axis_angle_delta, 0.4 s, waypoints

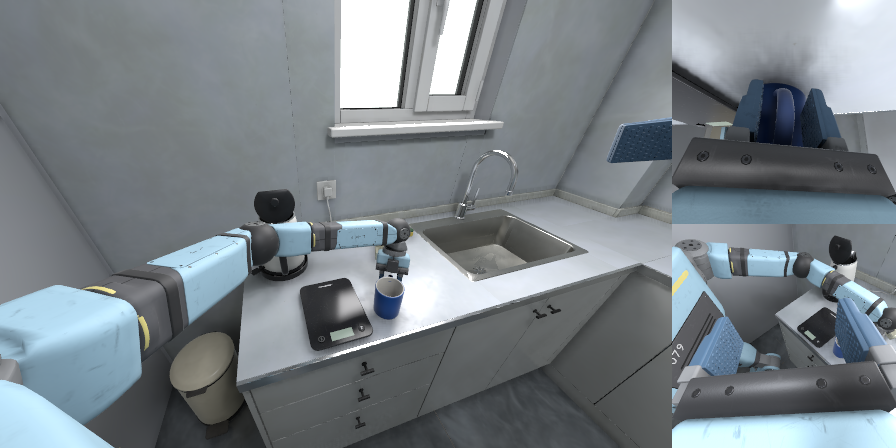R 451 -116 517, -15 97 -18, 99 16 3, 94. L 672 140 43, -36 -8 -93, 23 -97 0, 40. Camera 147 43 563, 76 41 -51, 48 -88 0

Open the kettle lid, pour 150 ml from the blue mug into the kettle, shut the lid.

right position: 0.0 0.0 0.0
left position: 0.8 0.4 3.6; rotation: -0.32 0.87 -0.37 0.4
